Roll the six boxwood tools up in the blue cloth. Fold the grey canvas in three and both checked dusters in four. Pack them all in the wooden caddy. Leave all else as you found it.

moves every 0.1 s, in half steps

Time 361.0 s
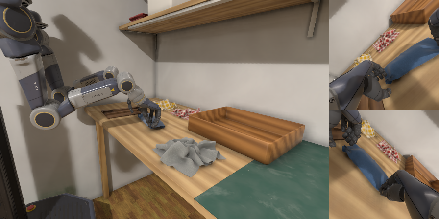C515 R487572442503600503574496567000t513546624i522550626m503552626r487547621l472549609e398548403 L464568488503600501411504455036t515478625i521427626m504428626r488429622l472427610e366547485

L505500504t500498499i500503499m500501499
L505500503t501492498i500506499m500502499l500501500
L505498503500502500500t500499500i500501500m500501500
L504498502t500493499i500504500m500503500
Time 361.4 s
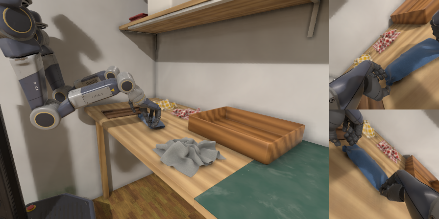C515 R487572442503600503574496567000t513546624i522550626m503552626r487547621l472549609e398548403 L466568489504600502410504456026t515473624i521433625m504431625r488431622l472429609e367547486

L503498504t499503501i500499501m500500501
L503498504i500499500
L504498502
L504500502
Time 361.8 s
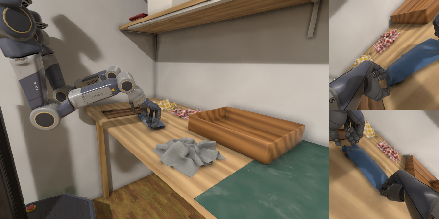C515 R487572442503600503574496567000t513546624i522550626m503552626r487547621l472549609e398548403 L467568489504600502410504456028t515475624i521432625m504431626r488431622l472429609e368546486

L504500502
L502500501
L502500501
L502502501
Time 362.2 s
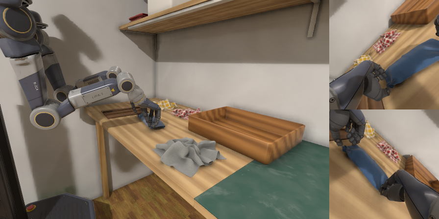C515 R487572442503600503574496567000t513546624i522550626m503552626r487547621l472549609e398548403 L468568490504600502410504456028t515475624i521432625m504431626r488431622l472429609e369546486

L502504501
L501506503
L501506503
L500506500
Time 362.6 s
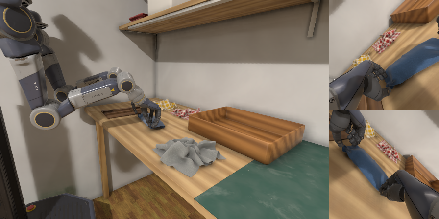C515 R487572442503600503574496567000t513546624i522550626m503552626r487547621l472549609e398548403 L468570490504600502410504456028t515475624i521432625m504431626r488431622l472429609e369546486

L498506499
L498508499
L498510499
L498510499
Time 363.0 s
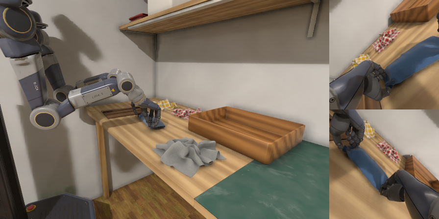C515 R487572442503600503574496567000t513546624i522550626m503552626r487547621l472549609e398548403 L468572490504600502410504456028t515475624i521432625m504431626r488431622l472429609e368546486

L498512499
L498512499
L498508499
L498506499
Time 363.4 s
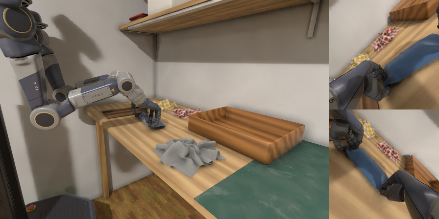C515 R487572442503600503574496567000t513546624i522550626m503552626r487547621l472549609e398548403 L468574490503600502410504456028t515475624i521432625m504431626r488431622l472429609e367547486

hold
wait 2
Lt500495500i500504500m500506500r500505500l500505500
hold
Lt500495500i500504500m500506500r500505500l500505500
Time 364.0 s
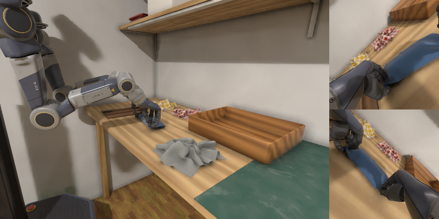C515 R487572442503600503574496567000t513546624i522550626m503552626r487547621l472549609e398548403 L468575490504600502410504456024t515473624i521433625m504434626r488434622l472431609e367547486

Lt500495500i500504500m500506500r500505500l500506500
Lt500496500i500504500m500506500r500505500l500506500
Lt500495500i500504500m500506499r500505500l501506500
Lt500495500i500505500m500506499r500505500l501506500
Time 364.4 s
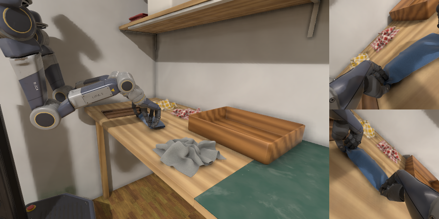C515 R487572442503600503574496567000t513546624i522550626m503552626r487547621l472549609e398548403 L468575490504600502410504456011t515466625i521439625m504442626r488441622l472439610e367547486

Lt500495500i500505500m500506500r500505500l500506500
Lt500495500i500505500r500505500l500506500
Lt500495500i500505500m500505500r500505500l500506500
Lt500494500i500506500m500506500r500505500l500506500
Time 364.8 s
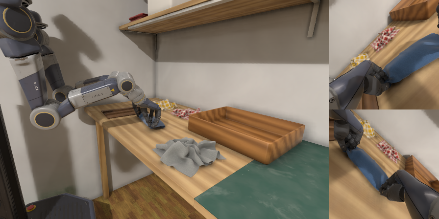C515 R487572442503600503574496567000t513546624i522550626m503552626r487547621l472549609e398548403 L468575490504600502410504456002t515462625i521443626m504447626r488446622l472446610e367547486

Lt500493499i500506499r500506500
Lt500492499i500507499m500505499
Lt500496498i500507498m500503498
Li499507498
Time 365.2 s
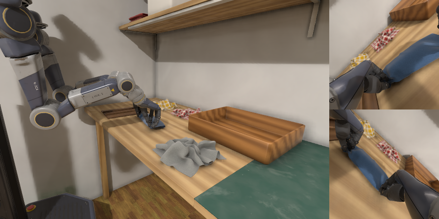C515 R487572442503600503574496567000t513546624i522550626m503552626r487547621l472549609e398548403 L468574490504600502410504456000t514462626i522447626m504450627r488452622l472451610e367547486

Lt502484495i499507497m501507497
Lt503472490i498512495m501509496
Lt505462483i498517492m501512494
hold
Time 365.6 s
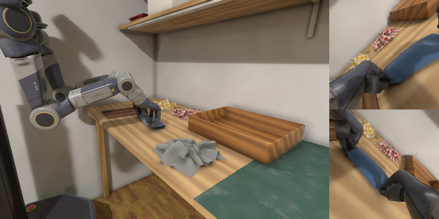C515 R487571442503600503574496567000t513546624i522550626m503552626r487547621l472549609e398548403 L468574490504600502410504456000t514460626i521447626m505450627r488453622l472451610e367547486

hold
L498502499
L496502498
hold
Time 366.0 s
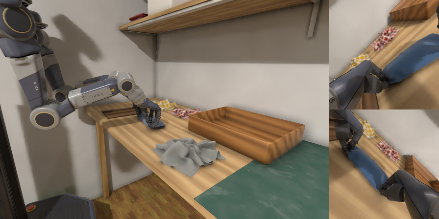C515 R487572442503600503574496567000t513546624i522550626m503552626r487547621l472549609e398548403 L468574490504600502410504456000t515460626i521447626m508450627r488453622l472451610e367547486

hold
hold
L496502500
hold
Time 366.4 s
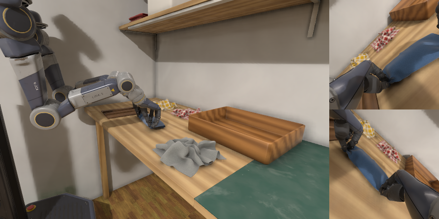C515 R487572442503600503574496567000t513546624i522550626m503552626r487547621l472549609e398548403 L468574490504600502410504456000t515460626i521447626m508450627r488453622l472451610e367547486

L496502498
hold
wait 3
L495500497
L492496498
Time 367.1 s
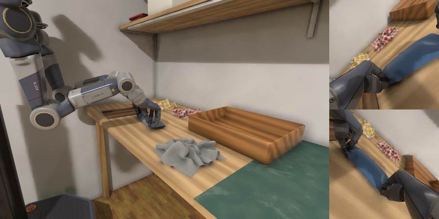C515 R487572442503600503574496567000t513546624i522550626m503552626r487547621l472549609e398548403 L467574490504600502410504456000t515460626i521447626m508450627r488453622l472451610e367547486

L492492498500498500500
L493488497
L493488497
L495490497500498500500
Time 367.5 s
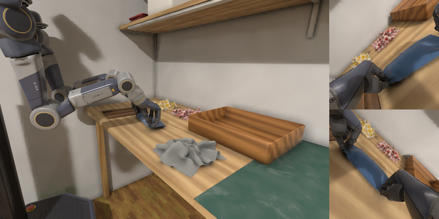C515 R487572442503600503574496567000t513546624i522550626m503552626r487547621l472549609e398548403 L466572489503600502411504455000t515460626i521447626m508450627r488453622l472451610e366547485

hold
hold
hold
hold
R496498498t504520491i498488495m502492496 L491498496
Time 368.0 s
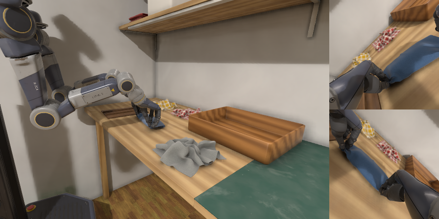C515 R487572442503600503574496567000t513546624i522550626m503552626r487547621l472549609e398548403 L466572489503600502411504454000t515460626i521447626m508450627r488453622l472451610e366547485

R493498497t505528486i497483492m502490495 L483498489
R492498494500498500500t505529485m502489494 L477498487
R492498494t505529485i497482492 L475498483
R492500494500498500500i496484492 L473500482
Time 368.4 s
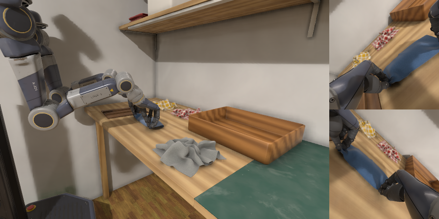C515 R486571442503600503574496568000t514547624i523549625m505553626r487547621l472549609e397549402 L462572487503600502411504454000t515460626i521447626m508450627r488453622l472451610e363548484

R489500495 L474498485
R490498493500498500500 L476498486
R492498494 L477498487
R494500495500498500500 L483498489
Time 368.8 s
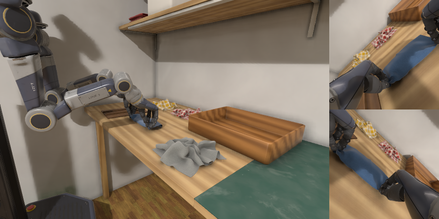C515 R484571440503600503573496569000t513549623i522550625m505554627r487547621l472549609e396549400 L457572483503600502411504454000t515460626i521447626m508450627r488453622l472451610e358549483

L488496492
R498496499499498502500 L495496497499500502500
R499492502499496502500 L498494499
R503486504497496501500 L501488503499502502500
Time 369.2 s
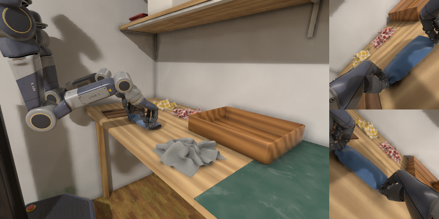C515 R484571440502600503571497570000t513549623i522550625m505554627r487547621l472549609e397549400 L455571483503600501411503454000t515460626i521447626m508450627r488453622l472451610e358549483

R503484504 L503484504498502504500
R505482504496498503500 L505482504498502504500
R504480506 L505482504498502504500
R505480507496498503500 L505482504498502504500
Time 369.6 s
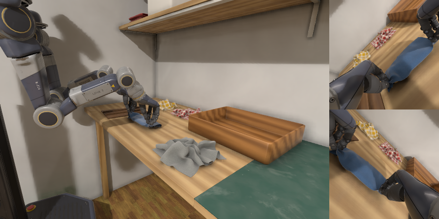C515 R485567441500600500570500571000t513549623i522550625m505554627r487547621l472549609e400548405 L457568483500600500410500456000t515460626i521447626m508450627r488453622l472451610e362548484

R506482505496498503500 L506484505498500504500
R509484509498498504500 L508486506498500504500
R513486511498498504500 L512486508498502504500
R515486514496498503500e523482536 L514486511
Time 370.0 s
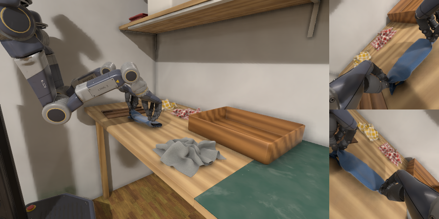C515 R486564443498600499569502572000t513549623i522550625m505554627r487547621l472549609e404545411 L458565484497600499410497456000t515460626i521447626m508450627r488453622l472451610e367547485

R519486516 L515486514498502504500
R519486516497498501500 L517490515
R518488513496500503500 L518490513499500502500e526490515
R516490512 L515490510499500502500
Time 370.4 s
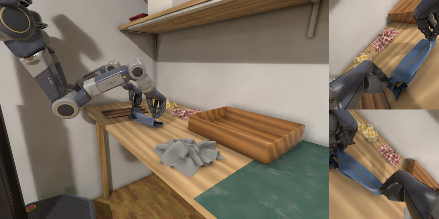C515 R491561446496600496568506573000t513549623i522549625m505554627r487547621l472549609e410541417 L463562488495600498410494457000t515460626i521447626m508450627r488453622l472451610e372545487

R511492510 L509492509
R505494504500498500500 L503496504
hold
hold
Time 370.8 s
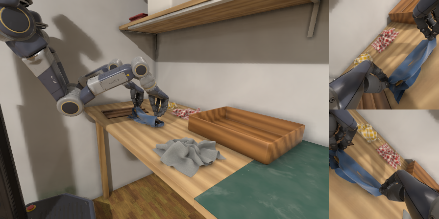C515 R493560448495600495568507573000t513549623i522549625m505554627r487547621l472549609e412540419 L464562489494600497410494457000t515460626i521447626m508450627r488453622l472451610e374544488

hold
hold
hold
hold
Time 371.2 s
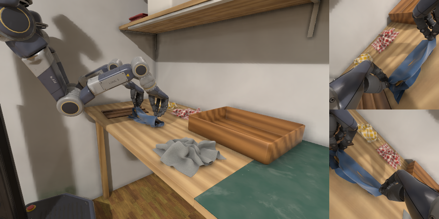C515 R493560448495600495568507573000t513549623i522549625m505554627r487547621l472549609e412540419 L464562489494600497410494457000t515460626i521447626m508450627r488453622l472451610e374544488

hold
hold
hold
hold
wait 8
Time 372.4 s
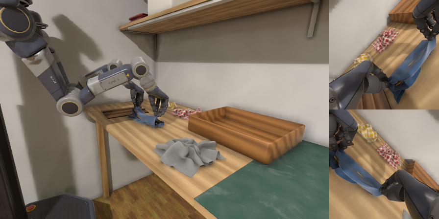C515 R493560448495600495568507573000t513549623i522549625m505554627r487547621l472549609e412540419 L464562489494600498410494457000t515460626i521447626m508450627r488453622l472451610e374544488

R505498504 L505500504499502502500
R511498510497500501500 L510500507498502504500
R516498512496500503500 L514498511
R520498514496498503500 L516500512499500502500
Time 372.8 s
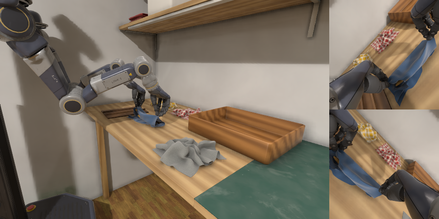C515 R496560450494600494568508573000t513549623i522549625m505554627r487547621l472549609e414538421 L466562491492600497410492458000t515460626i521447626m508450627r488453622l472451610e376543489

R521496517 L518500513498502504500
R521496517497498501500 L517498515496502503500
R520498514496500503500 L517498515
R519498516 L518500513498500504500
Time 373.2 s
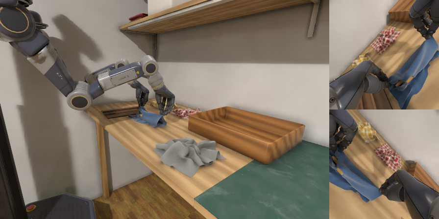C515 R500560453492599491566512574000t513549623i522549625m505554627r487547621l472549609e419535424 L471562494490599495409489459000t515460626i521447626m508450627r488453622l472451610e380540490

R519500516497500501500 L518502513
R520502514496500503500 L516504512498500504500
R518504513 L514506511498500504500
R518508513497500501500 L514508511498500504500
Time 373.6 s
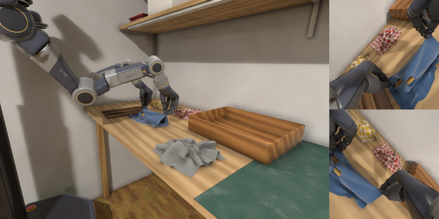C515 R505561457490599489566514574000t513549623i522549625m505554627r487547621l472549609e424531426 L475563496487599494410485459000t515460626i521447626m508450627r488453622l472451610e385538492

R518512513496500503500 L514510511
R515512514 L514510511499500502500
R514512511 L513510511
R513512511500500500500 L511510510499500502500
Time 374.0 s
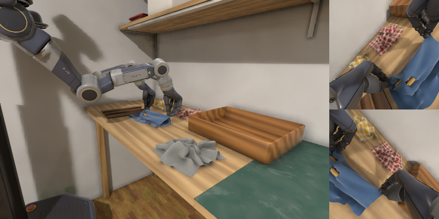C515 R509564459489599488566517573000t513549623i522549625m505554627r487547621l472549609e427528427 L478566499485599493410483460000t515460626i521447626m508450627r488453622l472451610e387535493

R513516511 L510512507
R511518510 L510514507
R510518507500500500500 L508514506
R508518506 L506512505
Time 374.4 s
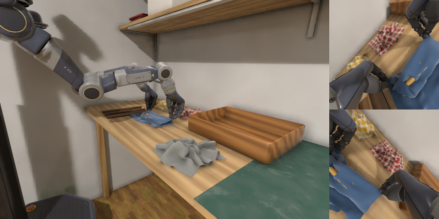C515 R512567461488599487566517573000t513549623i522549625m505554627r487547621l472549609e430526427 L480569501484598493410482460000t515460626i521447626m508450627r488453622l472451610e389534493

R506516505 L506512505
R505512504 L505508504
R502506501
hold
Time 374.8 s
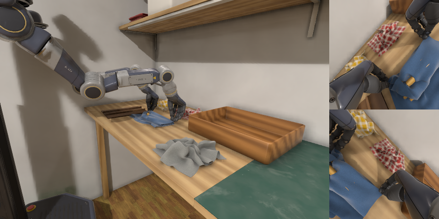C515 R513571463488598487566517573000t513549623i522549625m505554627r487547621l472549609e431526426 L482571502484598493410482460000t515460626i521447626m508450627r488453622l472451610e390534493

L498500499
L498500499
hold
hold
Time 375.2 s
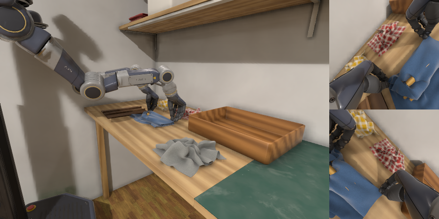C515 R513571463488599487566517573000t513549623i522549625m505554627r487547621l472549609e431526426 L482571502484598493410483460000t515460626i521447626m508450627r488453622l472451610e390534493

hold
R498500499
R498504499504500497500 L498502499502500496500
R498510499505500494500 L497508501503500493500
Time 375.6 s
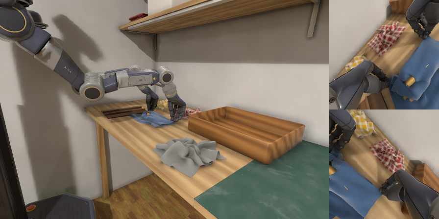C515 R514572463490599489566515574000t513549623i522549625m505554627r487547621l472549609e431526426 L482572502486599494410485460000t515460626i521447626m508450627r488453622l472451610e389534493

R498512499505500494500 L497510501504500491500
R501508498507500495500 L497508501504500491500t504466483
R501504498t504516492i498491495m499493495r500505501l499504500 L499504502t503476489i499512495m496506496r499496500l500496500
R502502501502500496500t503495499i500504499m499503497r500514501l499510500 L501500503501500498500t501496496i500498498m497495498r499486501l499489500
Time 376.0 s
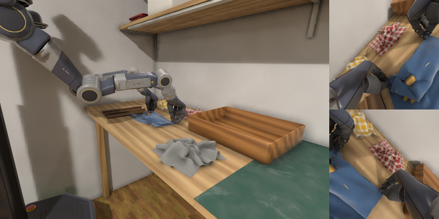C515 R514574463493599493566510574000t512550623i522550625m504555627r487549622l472551609e429529425 L482573502491599496409490459000t515460625i520447626m506449627r487451622l472449610e386536493

R502500501501500498500t502479502i500514501m499509499r500516500l500516500 Lt500510499i501490500m498487499r500484500l500484500
R502498501t504479502i501515501m500514501r501511500 L502498501501500498500t500513499i501485500m499488499r501489500
R502496501t502483502m500509500r500508499l500508500 L502498501t500514501i501488500m499488500r501493499
R502496501501500498500i499505500m500503499r500504500l501504500 L501498503t500506501i500496500m499494500l501496500
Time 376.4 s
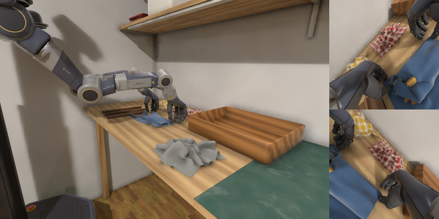C515 R515574463494600493566510574021t515529624i522565626m504566626r488564622l472566609e429528425 L483573503491600496409491459023t515472624i521433625m504435625r488436622l472434610e386536493

Lt500501500m500498500
R500496500t500497500i499502500m500502500r500503500l501503500 L497496501501500498500
R498492499503500499500t500496500i500504500m500504500r500504500l500505500 L496492500
R498486495504500497500t500496500e496498505 L495488502502500496500
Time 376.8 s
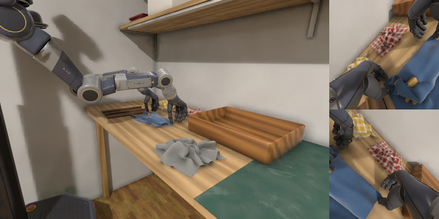C515 R515573463495600494567508574027t515526624i521568626m504568625r487569622l473570610e429528425 L483572503492600497409492459022t515472624i521434626m504435625r488434621l473433610e386536493

R495480491504500497500 L492480503503500495500
R496474489504500497500 L488476503503500495500
R496474489504500497500 L488476503502500496500
R495476487504500497500t500497500i500503500m500503500r500503500l500503500 L486478502502500496500
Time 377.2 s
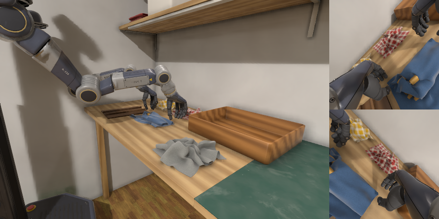C515 R515568461497600497567505574030t515524624i521570626m504569625r487570622l473572609e427529425 L481568504496600498409495459022t515472624i521434626m504435625r488434621l473433610e384538493

R492478480502500496500t500490500i500510500m500510500r500510500l500510500 L485480499502500496500
R487480476502502496500 L479484497502500496500
R482482469503502499500 L472486493
R477482464503502499500 L467486491501500498500
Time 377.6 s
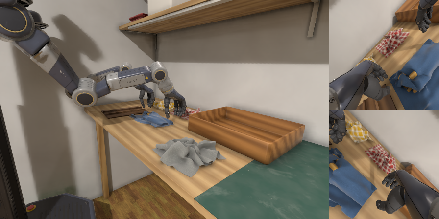C515 R512563455499600499568501574049t515515624i521579626m504579625r487579622l473582610e425532424 L476564503499600500409499459022t515472624i521434626m504435625r488434621l473433610e380540492

R475484464501502498500 L467486491
R475486465501502498500 L469488491501500498500
R479488470 L472492493
R485492477500502500500 L478494496
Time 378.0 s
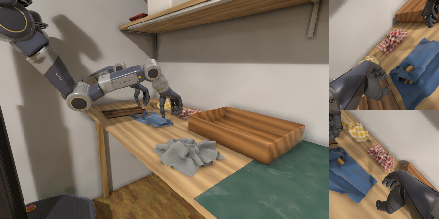C515 R508561448501600500569500573050t515514624i521580626m504579625r487579622l473582610e420536421 L470562502500600500409500459022t515472624i521434626m504435625r488434621l473433610e375543491

R491496487 L488496497
hold
L498498499
hold
hold
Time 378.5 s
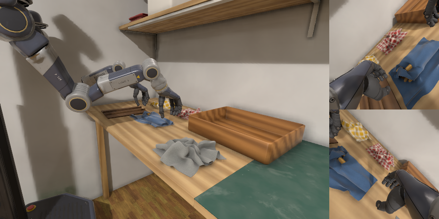C515 R507561447500600500569500572050t515514624i521580626m504579625r487579622l473582610e420536420 L469562501500600500409500459022t515472624i521434626m504435625r488434621l473433610e374543491

hold
R494498508500502500500t500492500i500508500m500508500r500508500l500508500 L488496507501502498500t500504500i500496500m500496500r500496500l500496500
R489498519t500484500i500516500m500516500r500517500l500511498 L474492516
R483500525500502500500t500483500i500516500m500517500r500516500l500511497 L464488525500502500500
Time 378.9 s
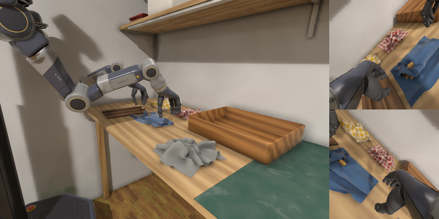C515 R506560450500600500570500572072t515504625i521591626m504590626r487591622l473590609e419536421 L466561504500600500408500460029t515475624i521431626m504431625r488431621l473429610e372544491

R482500529500504500500i500510499r500511500l500508497 L459486529
R480500532499504502500l499507497e485498513 L459486529500502500500
R480500532499504502500l499506498e486496515 L458486526500504500500
R480500532499504502500 L463488522
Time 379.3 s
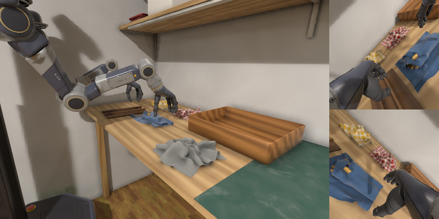C515 R502561456499600499572501570086t515496624i521597625m504598625r487598622l473595607e415537423 L458558510500600500408501462030t515476624i521430626m504431625r488431621l473429610e367546491

R479500534500504500500 L467490517
R477502538500504500500 L472492513500502500500
R475504537 L475494506
R474506541500504500500 L476494504
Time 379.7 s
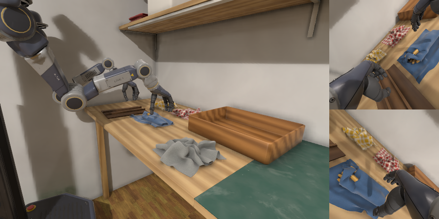C515 R497562466499600499574502567086t515496624i521597625m504598625r487598622l472598606e412537424 L451556513501600500407501463030t515476624i521430626m504431625r488431621l473429610e363547490

R472506544500504500500 L479494503499502502500
R471508541500504500500 L479496501
R475510537500504500500 L482498500
R480510528 L487498500
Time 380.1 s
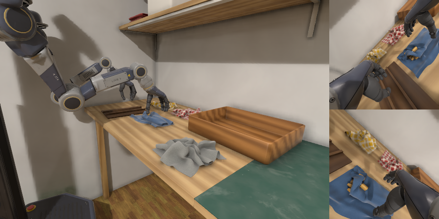C515 R491564475498600499576502565086t515496624i521597625m504598625r487598622l472598606e408537425 L447556513500600500407500464030t515476624i521430626m504431625r488431621l473429610e361548489

R487510518500502500500 L493498501
R492512507 L496498500
R497512501
R498512499
